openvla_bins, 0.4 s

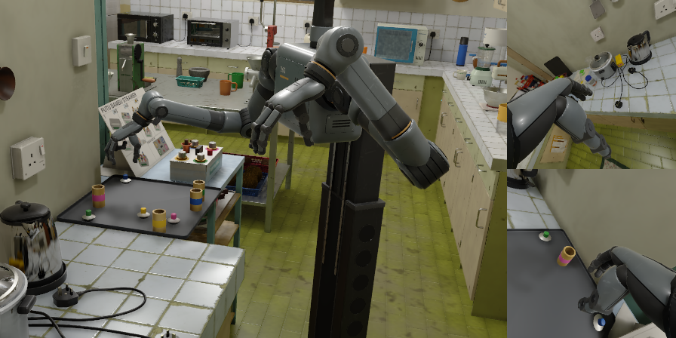R -444 -33 1998, -5 94 33, -95 5 -30, 56, tips 16 11 123, 27 82 125, 6 83 125, -13 41 66. L 59 -54 1167, -5 94 33, 92 -8 38, 96, tips 17 13 122, 29 -106 123, 6 -107 125, -18 -107 121. Base. Camera 791, 5 -94 -33

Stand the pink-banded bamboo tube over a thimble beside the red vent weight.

91 161 80 128 129 129 148 128 128 128 128 128 128 128 128 128 128 128 128 128 128 128 128 128 128 255 128 128 128 128 128 128 128 128 128 128 128 128 128 128 128
